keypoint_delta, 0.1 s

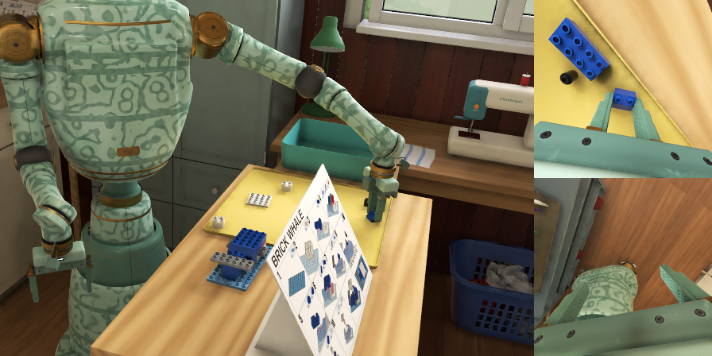R -428 866 1126, 0 100 0, -92 0 -39, 110. L 355 755 1411, 0 100 0, 35 0 -94, 30. Base. Camera 1579, 3 43 90, 100 -7 0

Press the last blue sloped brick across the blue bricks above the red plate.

L500500500497499509504500490 B500500500
